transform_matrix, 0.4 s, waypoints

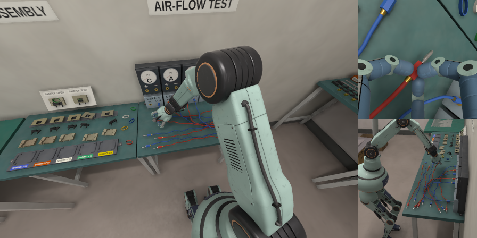R 510 256 62, 22 52 -83, 95 6 30, 9, tips 0 -14 133, 8 4 131, -12 8 133. Base. Head -10 54. Camera 46 197 693, 58 -10 -81, -17 -98 0
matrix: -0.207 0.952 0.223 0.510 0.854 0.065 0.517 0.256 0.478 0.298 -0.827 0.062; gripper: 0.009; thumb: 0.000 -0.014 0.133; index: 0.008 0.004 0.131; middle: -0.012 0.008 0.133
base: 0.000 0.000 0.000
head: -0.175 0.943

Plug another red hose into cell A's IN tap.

matrix: 0.201 0.883 0.425 0.541 0.874 -0.358 0.329 0.282 0.442 0.305 -0.843 0.062; gripper: 0.000; thumb: 0.000 -0.008 0.129; index: 0.008 0.004 0.132; middle: -0.005 0.000 0.126
head: -0.177 0.940
